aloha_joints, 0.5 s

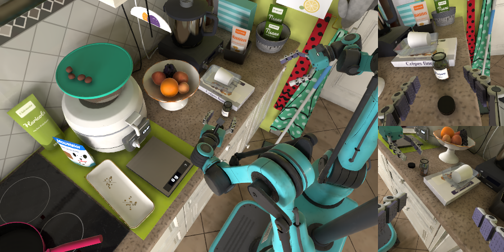R joints 70 22 131 59 108 79, 365 -483 1046, 65 58 -49, 66 -75 1, 116. L joints -18 30 155 65 61 103, 480 -182 974, 21 -90 -38, -97 -23 0, 83. Torso joints 115. Camera 225 377 1848, 33 -43 -84, -81 -59 -2
[-0.315, 0.525, 2.707, 1.129, 1.070, 1.791, 0.71, 1.215, 0.387, 2.290, 1.026, 1.888, 1.375, 1.00, 0.115]

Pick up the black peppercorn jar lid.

[-0.395, 0.626, 2.733, 1.108, 0.999, 1.832, 0.72, 1.215, 0.385, 2.290, 1.026, 1.883, 1.369, 1.00, 0.115]
